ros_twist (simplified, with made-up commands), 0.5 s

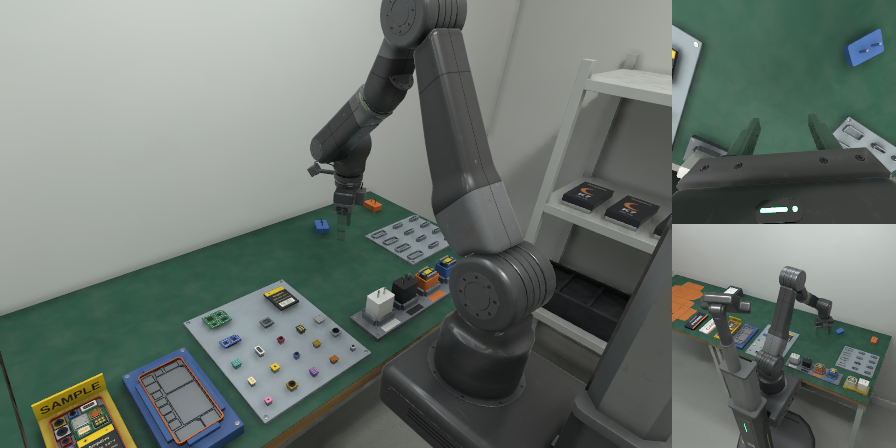R 522 -110 102, 0 0 -100, 60 -80 0, 68. Base. Camera -154 569 643, 63 -61 -48, -66 -74 6

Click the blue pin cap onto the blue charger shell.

twist: {linear: {x: 0.210, y: -0.087, z: -0.032}, angular: {x: 0.01, y: 0.02, z: 0.62}}
gripper: {position: 0.068}
cmd_vel: {linear: {x: 0.000, y: 0.000}, angular: {z: 0.000}}
